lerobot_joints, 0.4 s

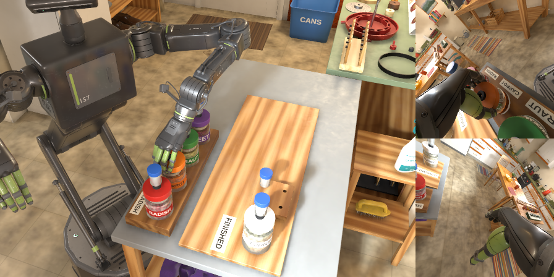R joints 52 82 -10 127 87 -98 39, 359 -351 281, 0 0 -100, 100 0 0, 96, tips 15 -12 123, 21 106 124, 4 106 125, -13 107 122, -28 104 102. L joints 102 44 -101 116 103 -48 -12, 398 50 135, 1 1 -100, -17 99 1, 71, tips 16 -5 125, 22 -89 126, 4 -92 125, -12 -89 122, -28 -90 109. Torso joints 375. Base. Camera 1112 -414 991, -56 48 -68, 65 76 0
{"right_j1.pos": 52.1, "right_j2.pos": 82.1, "right_j3.pos": -10.4, "right_j4.pos": 127.5, "right_j5.pos": 86.9, "right_j6.pos": -98.4, "right_j7.pos": 39.0, "right_grip.pos": 100, "right_thumb_x.pos": 14.9, "right_thumb_y.pos": -12.0, "right_thumb_z.pos": 123.1, "right_index_x.pos": 21.1, "right_index_y.pos": 105.6, "right_index_z.pos": 124.2, "right_middle_x.pos": 3.9, "right_middle_y.pos": 106.3, "right_middle_z.pos": 125.3, "right_ring_x.pos": -12.5, "right_ring_y.pos": 106.7, "right_ring_z.pos": 121.6, "right_little_x.pos": -28.1, "right_little_y.pos": 104.4, "right_little_z.pos": 102.2, "left_j1.pos": 101.7, "left_j2.pos": 43.5, "left_j3.pos": -100.7, "left_j4.pos": 115.6, "left_j5.pos": 103.4, "left_j6.pos": -48.1, "left_j7.pos": -12.4, "left_grip.pos": 74, "left_thumb_x.pos": 16.0, "left_thumb_y.pos": -4.8, "left_thumb_z.pos": 125.1, "left_index_x.pos": 21.7, "left_index_y.pos": -89.1, "left_index_z.pos": 126.1, "left_middle_x.pos": 4.1, "left_middle_y.pos": -92.4, "left_middle_z.pos": 125.3, "left_ring_x.pos": -12.3, "left_ring_y.pos": -88.8, "left_ring_z.pos": 121.8, "left_little_x.pos": -28.0, "left_little_y.pos": -90.3, "left_little_z.pos": 108.9, "t1.pos": 375.5, "forward.pos": 0.0, "left.pos": 0.0, "turn_left.pos": 0.0}

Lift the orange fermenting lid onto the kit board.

{"right_j1.pos": 51.5, "right_j2.pos": 82.5, "right_j3.pos": -10.3, "right_j4.pos": 127.6, "right_j5.pos": 86.9, "right_j6.pos": -97.9, "right_j7.pos": 39.0, "right_grip.pos": 100, "right_thumb_x.pos": 14.9, "right_thumb_y.pos": -12.0, "right_thumb_z.pos": 123.1, "right_index_x.pos": 21.1, "right_index_y.pos": 105.6, "right_index_z.pos": 124.3, "right_middle_x.pos": 3.9, "right_middle_y.pos": 106.3, "right_middle_z.pos": 125.3, "right_ring_x.pos": -12.6, "right_ring_y.pos": 106.7, "right_ring_z.pos": 121.6, "right_little_x.pos": -28.2, "right_little_y.pos": 104.3, "right_little_z.pos": 102.2, "left_j1.pos": 109.8, "left_j2.pos": 40.4, "left_j3.pos": -108.6, "left_j4.pos": 126.2, "left_j5.pos": 71.2, "left_j6.pos": -49.3, "left_j7.pos": 48.7, "left_grip.pos": 59, "left_thumb_x.pos": 16.2, "left_thumb_y.pos": -38.1, "left_thumb_z.pos": 120.7, "left_index_x.pos": 20.1, "left_index_y.pos": -73.2, "left_index_z.pos": 126.2, "left_middle_x.pos": 4.5, "left_middle_y.pos": -80.3, "left_middle_z.pos": 124.4, "left_ring_x.pos": -11.7, "left_ring_y.pos": -84.9, "left_ring_z.pos": 121.8, "left_little_x.pos": -27.9, "left_little_y.pos": -90.2, "left_little_z.pos": 109.2, "t1.pos": 376.6, "forward.pos": 0.0, "left.pos": -0.2, "turn_left.pos": 0.0}
